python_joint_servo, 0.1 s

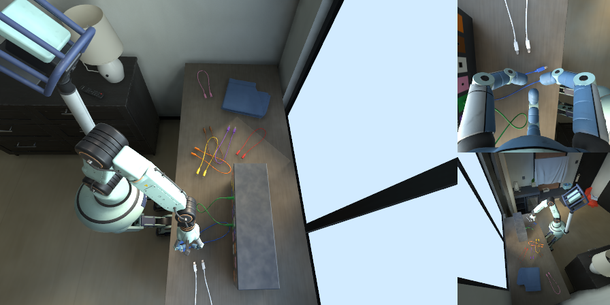R joints 36 10 124 -31 33 -152, 266 -318 162, -10 -39 -92, -80 57 -15, 23, tips 0 -20 133, 17 10 133, -17 10 133. Torso joints 217. Base. Camera 369 -411 1208, 13 43 -89, 98 -20 5
arm.servo_j([0.623, 0.179, 2.165, -0.543, 0.577, -2.653])
arm.gripper.move(0.023)
arm.move_thumb(0.000, -0.020, 0.133)
arm.move_index(0.017, 0.010, 0.133)
arm.move_middle(-0.017, 0.010, 0.133)
torso.move(0.217)
base.move(0.000, 0.000, 0.000)

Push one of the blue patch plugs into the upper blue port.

arm.servo_j([0.621, 0.217, 2.136, -0.519, 0.607, -2.666])
arm.move_index(0.018, 0.010, 0.133)
